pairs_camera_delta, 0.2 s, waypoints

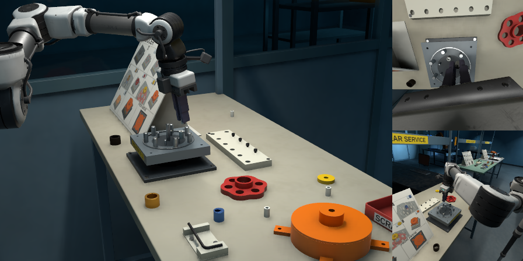R -33 -36 1189, 16 90 41, 53 27 -80, 11. Base. Camera 490, -3 -94 -33

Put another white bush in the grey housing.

position x=-11 y=+15 z=-5 rotation rx=-0.3 ry=-0.1 rz=+0.2 grip=-5 | base forward=+0 left=+0 turn_left=+0.0
